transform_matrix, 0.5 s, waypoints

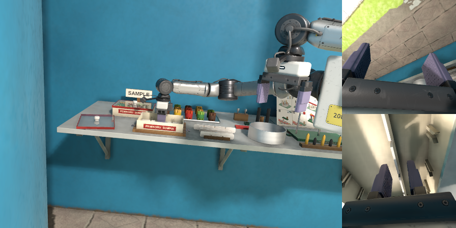R 328 -762 31, 0 0 -100, -68 -73 0, 30. L 513 -71 286, 0 0 -100, 0 -100 0, 94. Base. Camera 1176 271 407, -64 -73 -24, -76 64 8
right matrix: 0.731 -0.682 0.000 0.328 -0.682 -0.731 -0.001 -0.762 0.001 0.001 -1.000 0.031; gripper: 0.030
left matrix: 1.000 0.000 0.000 0.513 0.000 -1.000 0.000 -0.071 0.000 0.000 -1.000 0.286; gripper: 0.094
base: 0.000 0.000 0.000

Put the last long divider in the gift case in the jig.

right matrix: 0.734 -0.679 -0.001 0.330 -0.679 -0.734 -0.006 -0.761 0.003 0.005 -1.000 0.096
